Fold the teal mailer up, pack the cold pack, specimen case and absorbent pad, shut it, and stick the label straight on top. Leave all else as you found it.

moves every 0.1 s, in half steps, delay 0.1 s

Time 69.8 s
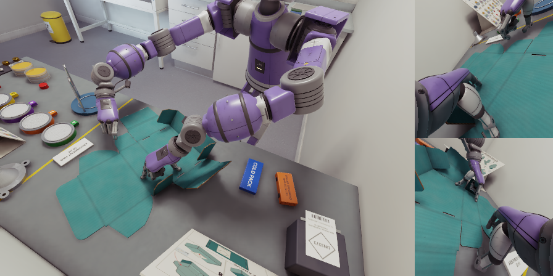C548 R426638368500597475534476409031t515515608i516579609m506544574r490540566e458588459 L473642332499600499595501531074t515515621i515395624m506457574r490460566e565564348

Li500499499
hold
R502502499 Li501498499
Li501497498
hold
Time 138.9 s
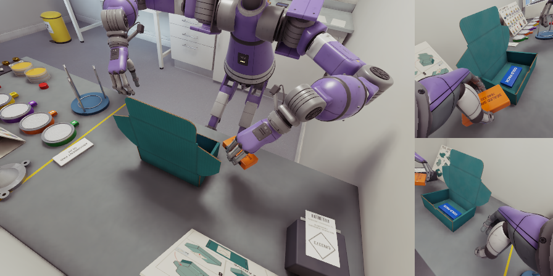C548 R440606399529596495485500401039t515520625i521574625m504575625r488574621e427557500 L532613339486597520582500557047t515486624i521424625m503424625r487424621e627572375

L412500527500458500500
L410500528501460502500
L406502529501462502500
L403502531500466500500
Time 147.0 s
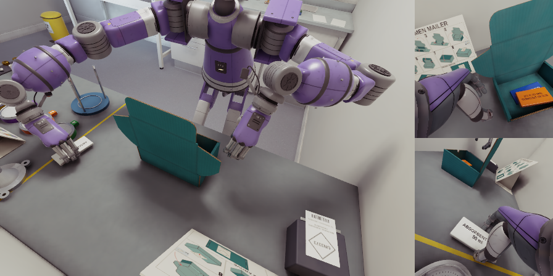C548 R393636348500600500584500446050t515512624i521578626m504578625r487578622e407569419 L527607340479594528533480592040t515481624i521426625m504426625r487425621e619567367

R500394500
R500400500
R500434500
hold
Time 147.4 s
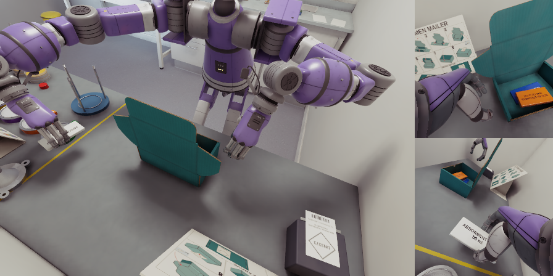C548 R393615348500600500584500446050t515512625i521577626m504578625r488577622e405561422 L527607340479594528533480592040t515481624i521426625m504426625r487425621e619567367

hold
hold
hold
B499500500
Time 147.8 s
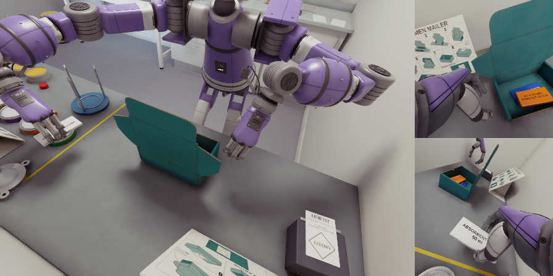C548 R393614348500600500584500446050t515512625i521577626m504578625r488577622e405561422 L527607340479594528533480592040t515481624i521426625m504426625r487425621e619567367

B492502498
B480505494
B466508490
R504494507498500501500 B453511486
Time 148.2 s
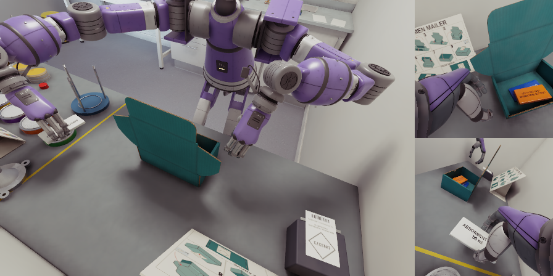C548 R395615356500600501583500445050t515512625i521577626m504578625r487577622e408561429 L529608345480594528535480592040t515481624i521426625m504426625r487425621e621567372

B443513484
B439514482
B437515482
B440514483
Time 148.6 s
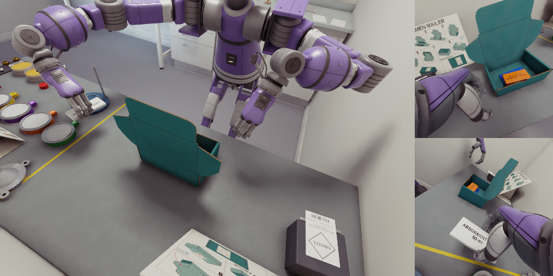C548 R404614383500600500580500441050t515512625i521577626m504578625r488577622e421561456 L537607367481594529539480590040t515481624i521426625m504426625r487425621e631567388

Rt499514498 B448512485
B460509488
B472507491
B487503496
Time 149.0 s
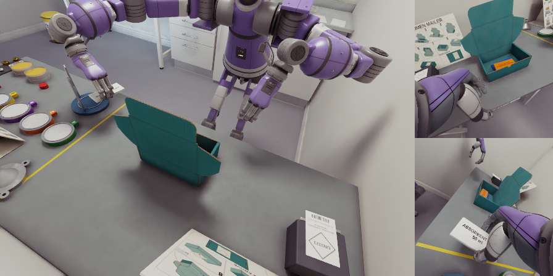C548 R412614404500600500578500438050t515512624i521577626m504578625r487577622e431561476 L545607382482594529542481588040t515481624i521426625m504426625r487425621e639567400

hold
hold
hold
hold
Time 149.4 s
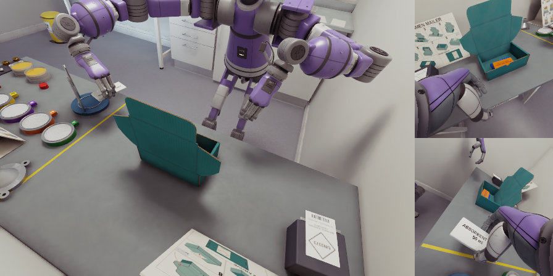C548 R412614404500600500578500438050t514512624i521577626m504578625r487577622e431561476 L544607382482594530543480588040t515481624i521426625m504426625r487425621e639567400

hold
hold
hold
L458502485497500497500r500503500
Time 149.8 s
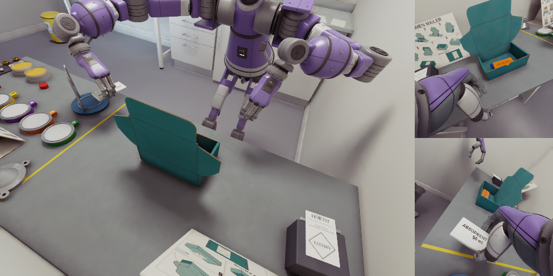C548 R412614404500600500578500438050t514512624i521577626m504578625r487577622e431561476 L545607382482594530543480588040t515481624i521426625m504426625r487425621e639567400

L419502470495502491500t500495500i500503500m500501500r500505500
L394504460492502490500t500498500i500502500m500502500r500502500
L394504460492502490500t500496500i500505500m500504500r500505500
L397504463492502490500t500496500i500505500m500504500
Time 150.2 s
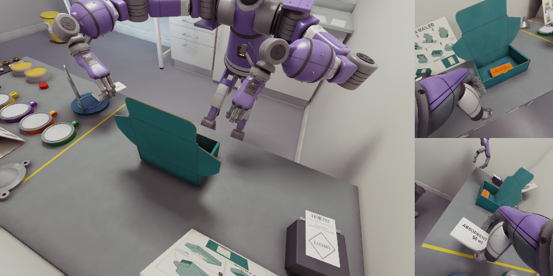C548 R412614404500600500578500438050t514512624i521577626m504578625r487577622e431561476 L526608375488596526543481589035t515478624i521429625m504428625r487429621e618570389

L399502462492502490500i500505500m500505500r500505500e380492469
L396504461490502491500t500496500i500505500m500504500r500504500e384486478
L398504460490500491500t500496500i500505500m500504500r500505500
L398506460490500491500t500496500i500504500m500504500
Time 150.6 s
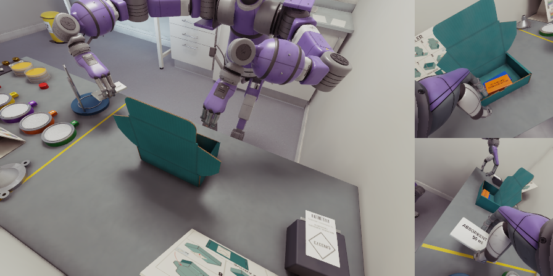C548 R412614404500600500578500438050t514512624i521577626m504578625r487577622e431561476 L506609367496598521542483589023t515473624i521435625m504434625r487435621e594569384

Rt501514499i499493499m501495499 L401508462490502491500t500496500i500504500m500504500r500503500
L421526469493502492500t500496500m500504500r500502500
L443548478494500496500t500498500m500501500
L469572486t500494499i500504499m500502500
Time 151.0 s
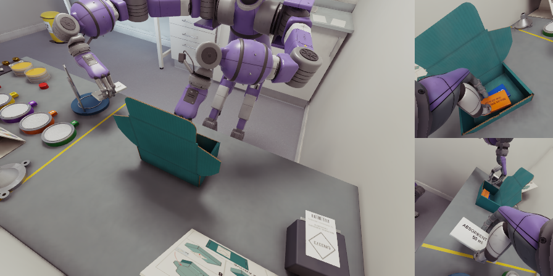C548 R412614404500600500578500438050t515512624i521577626m505578625r487577622e431561476 L489614361502599517542484589015t515469624i521439625m504438625r487438621e574569386

L487584492t500499500i500501500m500500501
L499574496498500501500t500495498i500503499m500502499e499532504
L500556500t500501500i500498500m500501500e501522504
L500536500e501514502
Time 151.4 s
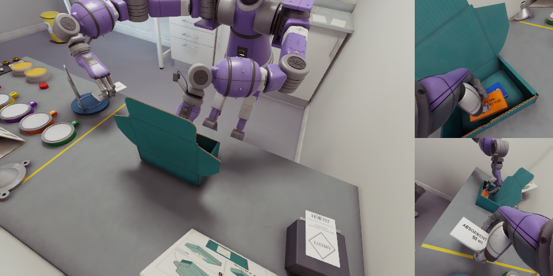C548 R412614404500600500578500438050t515512624i521577626m505578625r487577622e431561476 L488628360502599516542485590009t516465623i521442625m504439625r487439621e572576388

L500526500
L500514500
hold
Lm500498501
Li500498501
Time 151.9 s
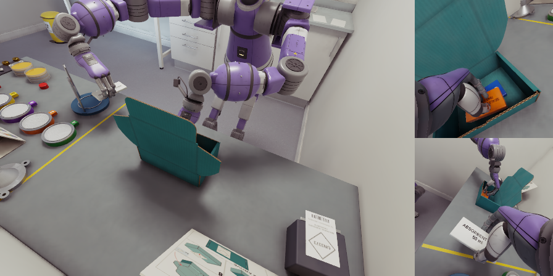C548 R412614404500600500578500438050t515512624i521577626m505578625r487577622e431561476 L487631360502599515542486590011t515467624i521440625m504441624r487439621e572577388

Lm500497501
L499506498
L499506496
L497506492i500497502m500497502
L496504489i500496502m500496502
L495504485i500494502
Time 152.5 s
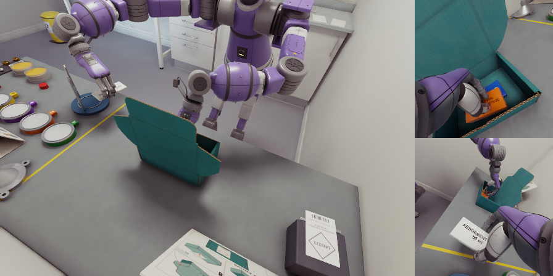C548 R412614404500600500578500438050t515512624i521577626m505578625r487577622e431561476 L487631359502599515542485590010t515467624i521443625m504441624r487439621e571577388

L494506483
L494506483i501493501
L495506485m499496502
L495506485
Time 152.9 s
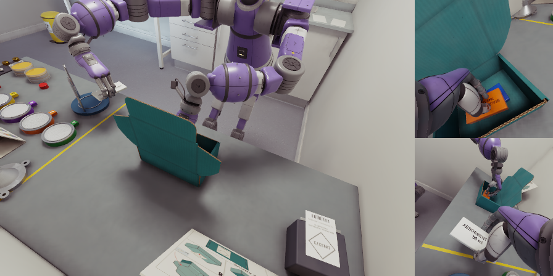C548 R412614404500600500578500438050t515512624i521577626m505578625r487577622e431561476 L485631356502599515542485590012t515467624i521440625m504440625r487439621e569577389

L495506487i500494501
L497498491m500496502
L499482498t500503500i500493501m500493502r500498500
L503446503
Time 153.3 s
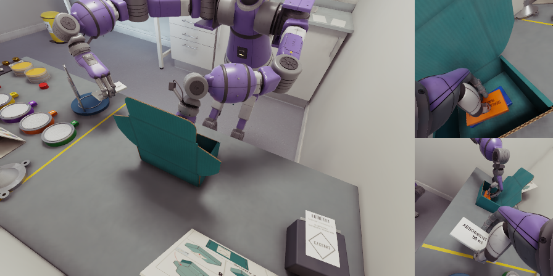C548 R412614404500600500578500438050t515512624i521577626m505578625r487577622e431561476 L485630354502599516542485590015t515467624i521435626m504438626r487439621e567576389

L507414508t500504501i500499500m500497500r500497500
L517408506500502506500i500502499m500501498e531456485
L530422502501502515500t500502500i500502499m500501498r500497500
L549446493500500523500t500501500
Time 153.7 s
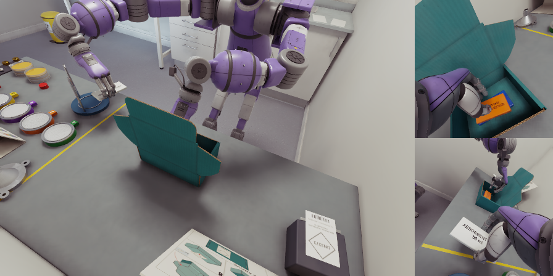C548 R412614404500600500578500438050t515512624i521577626m505578625r487577622e431561476 L487614355499599515543487589022t515471625i521434626m504434626r487435621e574568386

L561464486499500532500t500502500i500499500m500499500r500497500
L566472482498500537500
L570474481499502539500t500502500i500498500m500498500r500498500
L569476484501502538500t500502500i500498500
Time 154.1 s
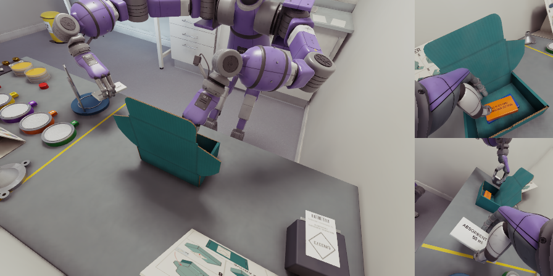C548 R412614404500600500578500438050t515512624i521577626m505578625r487577622e431561476 L498606352477596514545498589024t515473625i521434625m504434625r487432621e597572385

L569478484501502538500t500502500i500498500m500498500r500499500e609516520
L568478482499500539500t500502500i500498500r500499500
L568476482499500539500t500502500i500498500m500498500r500498500
L568478482499502539500t500502500
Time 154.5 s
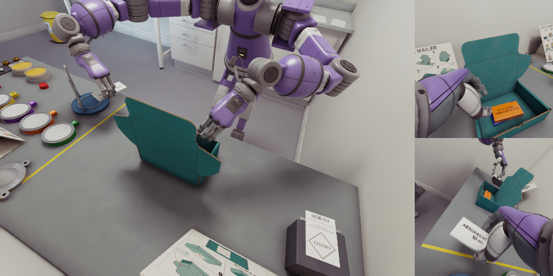C548 R412614404500600500578500438050t515512624i521577626m505578625r487577622e431561476 L511601348452586514544511589029t515475625i521431625m504431625r487431621e618576390

Rm499495499r501498499 L562480484500502534500
L541488489500500523500
hold
L500500500
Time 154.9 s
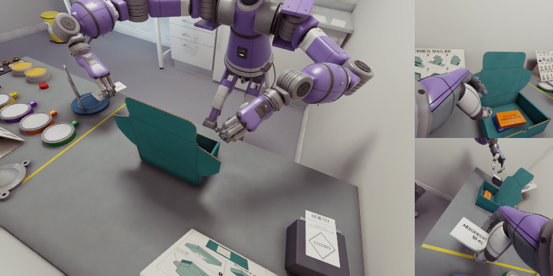C548 R412614404500600500578500438050t515512624i520577626m504577625r488577621e431561476 L521597346436575514542520589031t515477625i521430625m503430625r487429622e628577395

hold
R505500496500502500500
R527500482500516500500
R551500464500530500500
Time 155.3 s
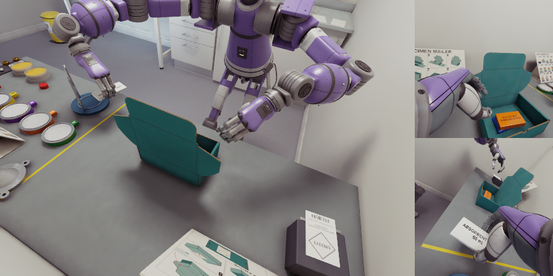C548 R412614404500600500578500437050t515512624i520577626m503577625r488577621e431561477 L521597346435575514542520589031t515477625i521430625m503430625r487429622e629577395

R566498455500540500500
R568498454500540500500e494486524
R570498453498540501500e497480514
R570498453497540499500e500476500
